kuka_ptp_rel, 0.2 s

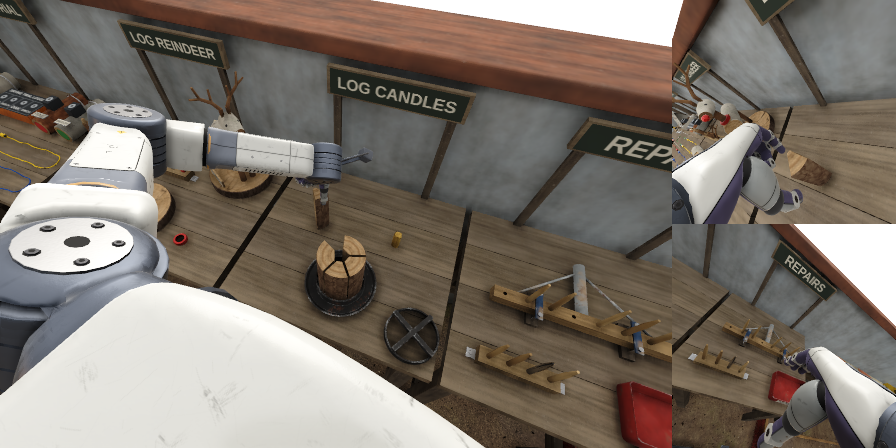R joints -24 42 29 144 45 -86 19, 356 -353 1130, 0 0 -100, 100 0 0, 96, tips 15 -12 123, 21 106 124, 4 106 125, -13 107 122, -28 104 102. L joints 57 59 -85 99 31 -80 111, 529 392 982, 0 0 -100, -55 -83 0, 38, tips 15 -10 124, 15 -83 125, 6 -43 74, -10 -40 66, -21 -39 59. Torso joints 901. Base. Head 35 55. Camera 109 41 1602, 47 33 -82, 57 -82 0

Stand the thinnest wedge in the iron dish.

R: PTP_REL {A1 -0.07, A2 -0.04, A3 0.08, A4 0.01, A5 0.02, A6 0.03, A7 -0.05}
L: PTP_REL {A1 0.11, A2 -3.19, A3 1.36, A4 -5.64, A5 2.45, A6 -3.43, A7 4.29}
L: GRIP(38.3)
